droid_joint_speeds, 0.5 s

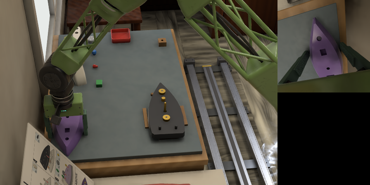R joints -18 42 104 0 34 -112, 816 247 28, 0 0 -100, 77 64 0, 100. Torso joints 586. Base. Camera 70 962 1054, 42 -63 -65, -83 -55 0

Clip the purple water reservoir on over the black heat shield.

[0.00, 0.00, 0.00, 0.00, 0.00, 0.00, 0.20, 0.000, 0.000, 0.000, 0.000]
